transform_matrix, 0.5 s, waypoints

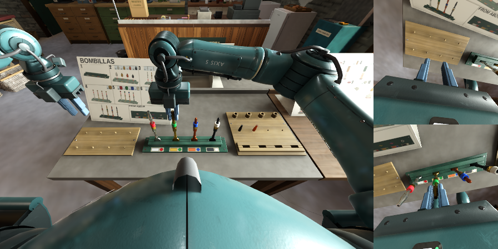R 407 48 180, 1 0 -100, 0 -100 0, 12. L 420 377 190, 0 0 -100, 1 -100 0, 30. Base. Head 0 50. Camera 105 0 493, 64 0 -76, 0 -100 0
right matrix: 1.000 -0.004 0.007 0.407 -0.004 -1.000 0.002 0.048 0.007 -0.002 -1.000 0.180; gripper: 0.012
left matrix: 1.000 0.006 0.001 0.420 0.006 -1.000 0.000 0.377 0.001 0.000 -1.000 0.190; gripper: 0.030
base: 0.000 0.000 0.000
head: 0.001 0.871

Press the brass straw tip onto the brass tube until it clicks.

right matrix: 1.000 -0.002 0.002 0.407 -0.002 -1.000 -0.002 0.047 0.002 0.002 -1.000 0.179; gripper: 0.000
left matrix: 1.000 0.007 -0.001 0.421 0.007 -1.000 0.000 0.377 -0.001 0.000 -1.000 0.190
